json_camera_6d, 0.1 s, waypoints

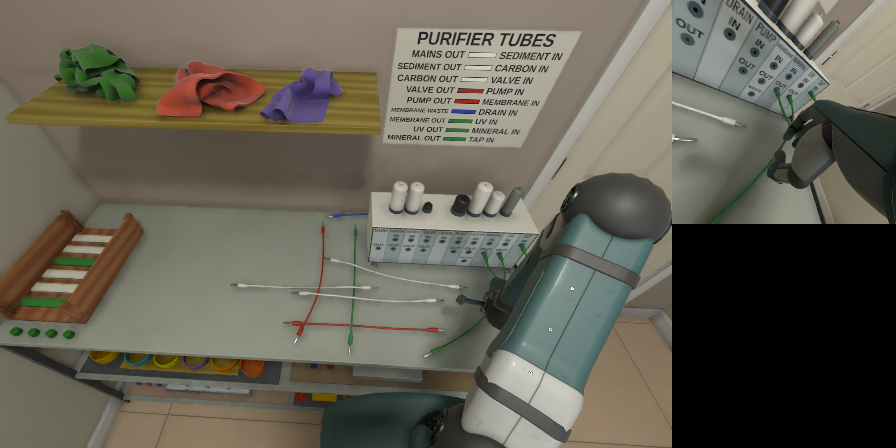R 441 224 883, 10 56 82, 58 -70 41, 10, tips 17 29 107, 17 65 108, 6 43 74. Base. Head 2 48. Camera 1710, 0 -67 -74
{"arm": {"position": [0.441, 0.224, 0.883], "rotation": [-0.809, -0.437, 0.393, 0.580, -0.705, 0.409], "gripper": 0.010, "thumb": [0.017, 0.029, 0.107], "index": [0.017, 0.065, 0.108], "middle": [0.006, 0.043, 0.074]}, "base": [0.000, 0.000, 0.000], "head": [0.036, 0.839]}

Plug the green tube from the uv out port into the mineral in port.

{"arm": {"position": [0.382, 0.278, 0.877], "rotation": [-0.904, 0.008, 0.427, 0.202, -0.873, 0.443], "gripper": 0.011, "thumb": [0.018, 0.028, 0.107], "index": [0.017, 0.066, 0.107], "middle": [0.006, 0.044, 0.074]}, "base": [0.000, 0.000, 0.000], "head": [0.032, 0.837]}
